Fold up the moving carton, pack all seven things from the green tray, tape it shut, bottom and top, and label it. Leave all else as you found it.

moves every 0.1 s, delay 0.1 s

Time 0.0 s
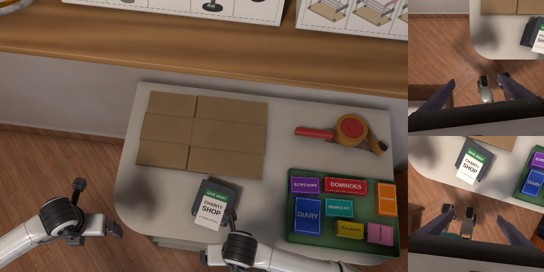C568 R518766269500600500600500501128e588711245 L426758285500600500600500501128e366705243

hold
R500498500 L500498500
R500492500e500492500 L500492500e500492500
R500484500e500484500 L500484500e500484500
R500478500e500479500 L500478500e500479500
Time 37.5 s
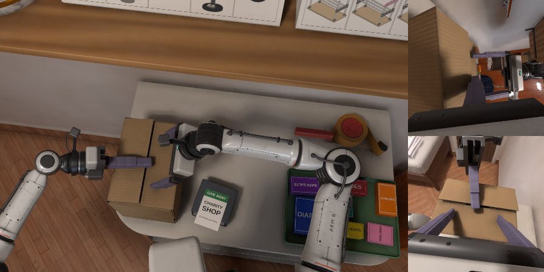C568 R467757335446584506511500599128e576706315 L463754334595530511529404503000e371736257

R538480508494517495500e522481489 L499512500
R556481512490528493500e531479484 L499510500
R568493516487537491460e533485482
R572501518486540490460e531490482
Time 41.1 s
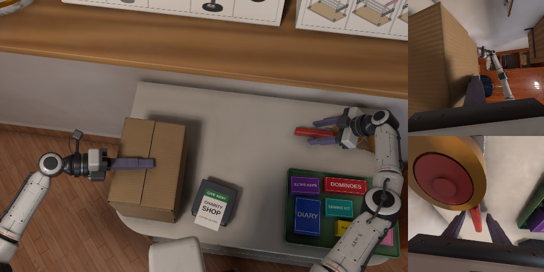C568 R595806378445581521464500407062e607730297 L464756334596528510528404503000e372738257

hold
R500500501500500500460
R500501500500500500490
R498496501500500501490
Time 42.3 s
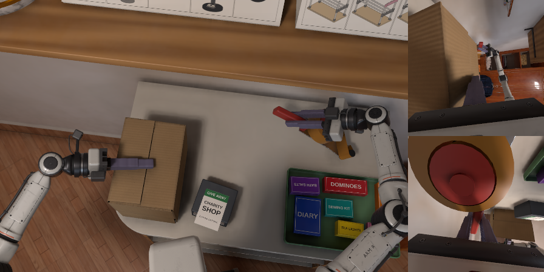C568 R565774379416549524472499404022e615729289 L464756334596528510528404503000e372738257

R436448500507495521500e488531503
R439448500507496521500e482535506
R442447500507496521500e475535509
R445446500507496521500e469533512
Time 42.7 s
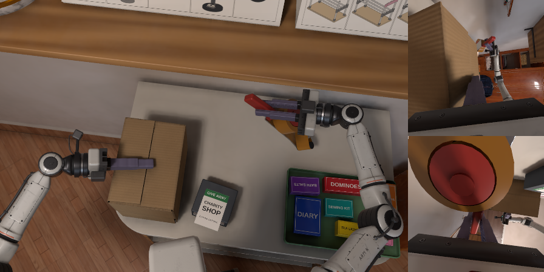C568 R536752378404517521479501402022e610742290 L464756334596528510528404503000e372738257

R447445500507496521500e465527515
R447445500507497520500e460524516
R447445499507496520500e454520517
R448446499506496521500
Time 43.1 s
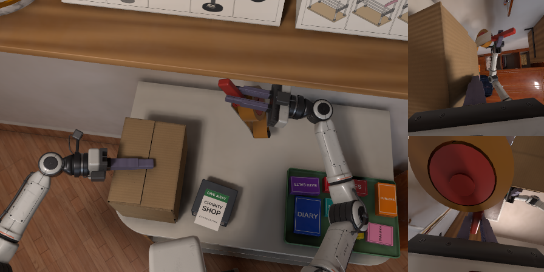C568 R513729378402484515484506402022e594755296 L464756334596528510528404503000e372738257

R449446499506496521500e443511518
R449448498507497520500e438505517
R447461498506497517500
R447477497504497514500
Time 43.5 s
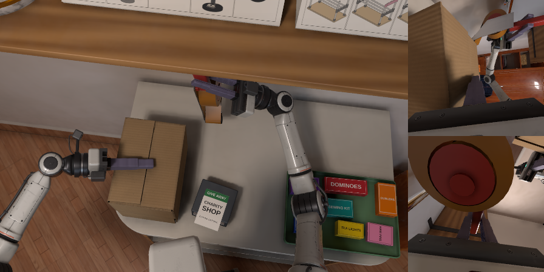C568 R490706377412453506487511401022e569760304 L464756334596528510528404503000e372738257

R451499497502499508500
R457516497
R462525497
R466524497
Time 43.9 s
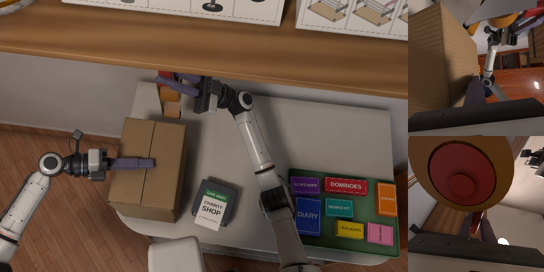C568 R469703376419441502488513402022e549759306 L464756334596528510527404503000e372738257

R477516498
R490507500
hold
hold
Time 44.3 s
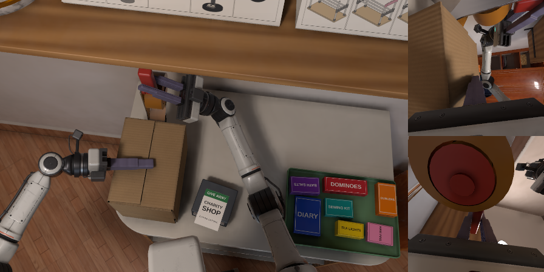C568 R459710375419442502488513402022e542760305 L464756334596528510527404503000e372738257

R500499500501500500500
hold
R499500497
R498500491
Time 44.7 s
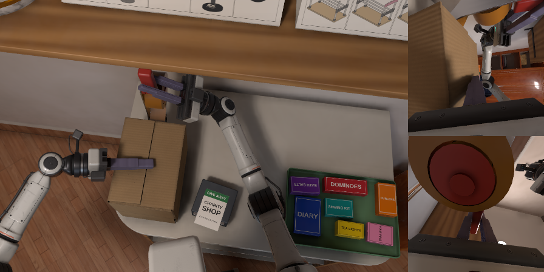C568 R459710375419442502488514402022e543759305 L464756334596528510528404503000e372738257

R498500488
R499499488
R499499491
hold
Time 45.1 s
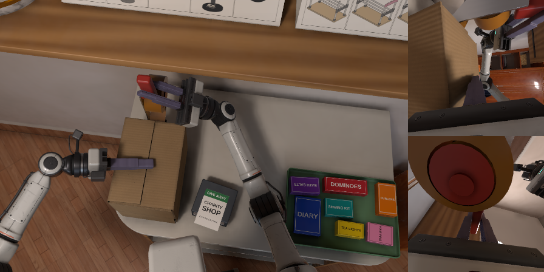C568 R459710371418442501487517402022e544763303 L464756334596528510527404503000e372738257

R498495499
R498486500
R498478499
R498476499e505496504
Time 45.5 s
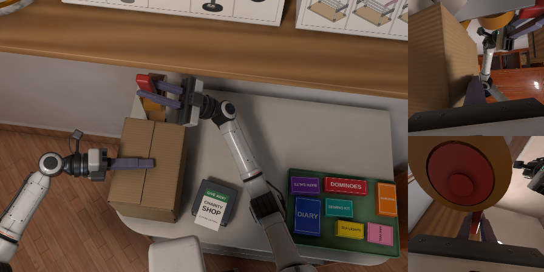C568 R459707370418442501487517402022e544763303 L464756334596528510527404503000e372738257

R498478499
R499480499
R498484494497499501500
R498491487499499501500
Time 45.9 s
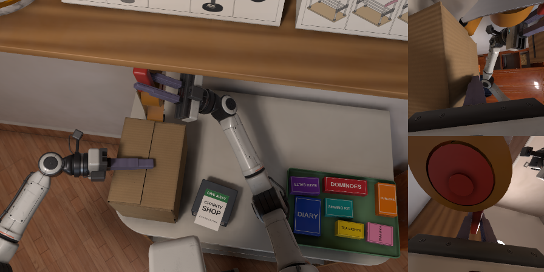C568 R458698370418442501487516402022e546760305 L464756334596528510527404503000e372738257

R497496478500499501500
R495500469500500500500
R495502463504501500500
R495502458506500500500
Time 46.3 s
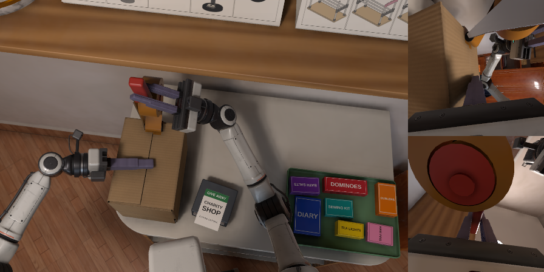C568 R457696358418442500487518403022e548765302 L463756334596528510528404503000e372738257

R494503456507500499500 L499503500
R494503456507500499500 L499495500
R496503467506499499500e509509490 L484491502
R498502485e506503496 L457492505
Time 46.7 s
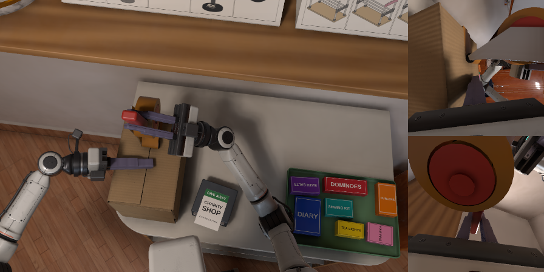C568 R455696340418443495486528405022e552773295 L463755334595529510529404503000e371738257

Re502501499 L453502505
R499501501500500500500 L475513502
L495515500
L501510500
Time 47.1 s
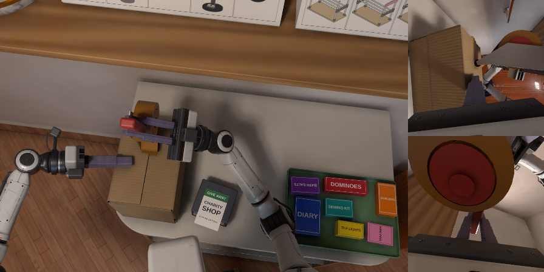C568 R455696338417444494487530405022e553774294 L448756336595529510528404503000e370736255

R500501501
hold
hold
R498503485502500500500
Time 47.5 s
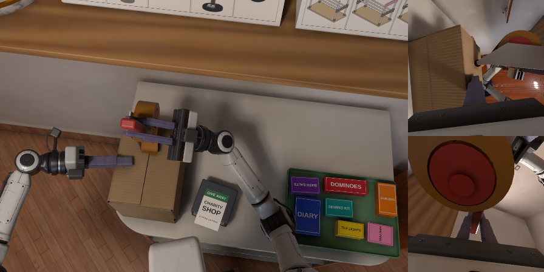C568 R455696337418444494487530406022e553774294 L448756336596528511528404503000e370737255

R496505467506500499500
R494507451509500499500
R493509442511499498500
R492511437512499498500
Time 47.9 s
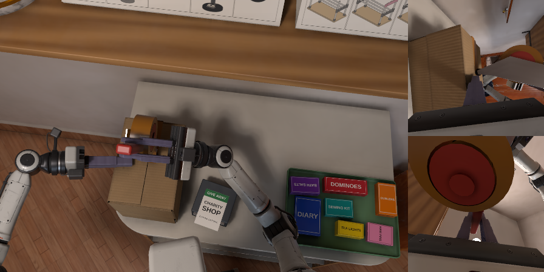C568 R453698321417446488487541410022e555777290 L448756335596528510527404503000e370737255

R492512437512499498500e514508488
R493512439512499498500e514506491
R493512442511499498500
R493512447509500498500
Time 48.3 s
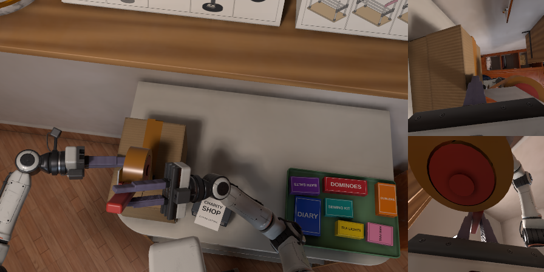C568 R450703294415452477488559420022e560781285 L448756335596528510527404503000e370737255

R493511452508501498500
R493510458506500499500
R494509464505500499500
R496506473
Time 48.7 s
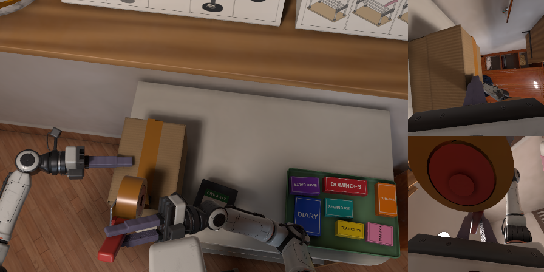C568 R447707274414457473488569429022e564782284 L448756335596528510527404503000e370737255

R498501481
R499500489497500500500
R500499495498500500500
R500504498500500500500
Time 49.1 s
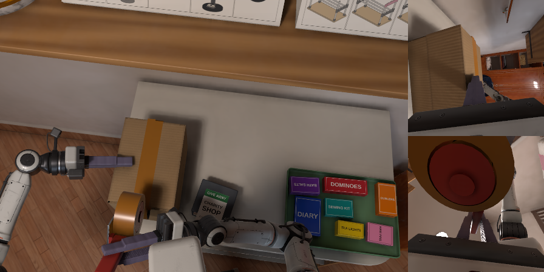C568 R446708266414457474488567427022e565781284 L449756335596528510527404503000e370737255

R499509499504500500500
R499512499508500499500
R499513499510500499500
R499512500507500499500
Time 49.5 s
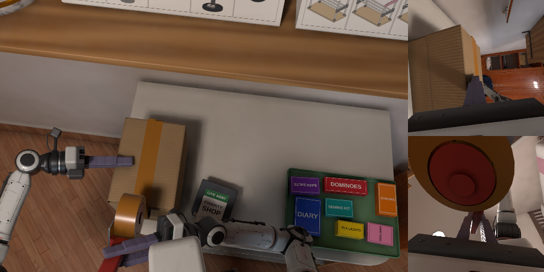C568 R446712265414459471489571431022e566782282 L449756336596528510527404503000e370737255

R499510503
R499513503
R499517503
R500518503
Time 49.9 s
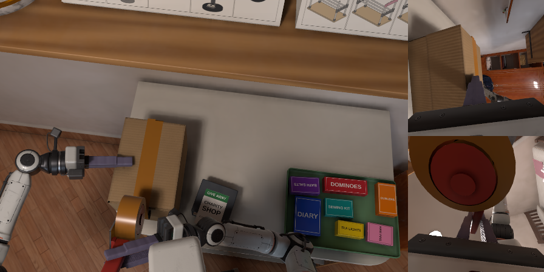C568 R445718265414460470490573432022e567785277 L449756336596528510527404503000e370737255

R500516504
R501503513497501501500
R503489524489501502500
R504483528486500502500
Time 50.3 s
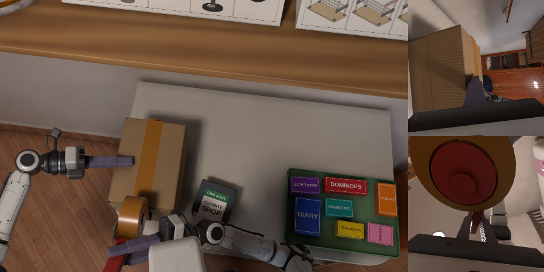C568 R446721268414456473488567427022e567788270 L449756336596528510527404503000e370737255

R504484527488501502500
R502491517494501501500
R501496507499501500500
R500492500499501500500
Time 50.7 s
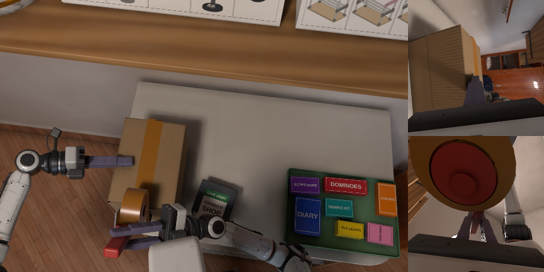C568 R447716276415450481487553416022e565789269 L449756336596528510527404503000e370737255

R500484497495501500500
R501473500493500501500
R502466507492500502500e508470550
R501473508494500501500e507469546
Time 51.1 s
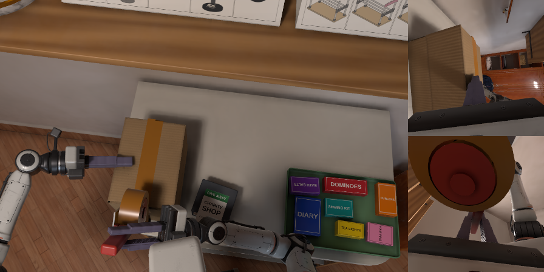C568 R448707277416448487486545412022e567785276 L449756336596528510527404503000e370737255

R500488504e504484521
Re500498503
Re500502500
Re500501500
